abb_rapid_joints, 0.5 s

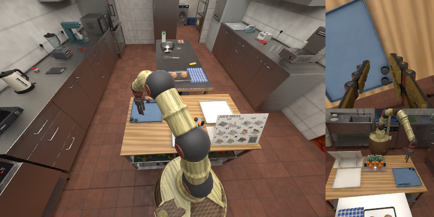R joints -7 25 29 78 -1 48 -43, 669 75 1009, 0 -1 -100, -76 65 0, 41. Torso joints 306. Base. Camera 49 161 1792, 57 -26 -78, -42 -91 0
MoveAbsJ [-6.8,25.5,28.8,77.7,-0.6,47.8,-42.5], vmax, fine, tool0;
g_MoveTo 41.3;
Set_torso [306.2];
Set_base [0.0,0.0,0.0];

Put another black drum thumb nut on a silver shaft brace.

MoveAbsJ [-12.6,35.5,25.8,67.8,-0.1,50.4,-54.7], vmax, fine, tool0;
Set_base [0.1,0.2,0.0];
